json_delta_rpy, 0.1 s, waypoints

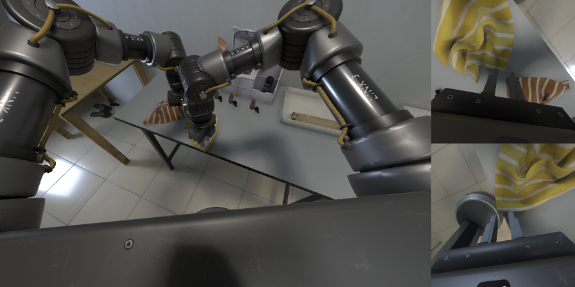R 441 12 65, 0 0 -100, 81 -59 0, 24. L 599 87 65, 0 0 -100, -3 100 0, 24. Base. Head -5 58. Camera 118 -6 559, 53 -5 -85, -9 -100 0

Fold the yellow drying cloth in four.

{"right": {"position": {"x": 0.4, "y": 0.5, "z": -20.1}, "rotation": {"roll": 0.1, "pitch": -0.1, "yaw": -0.6}}, "left": {"position": {"x": 3.7, "y": -3.0, "z": -20.5}, "rotation": {"roll": 0.0, "pitch": 0.0, "yaw": -3.5}}, "head": {"pan": -0.8, "tilt": -0.3}}
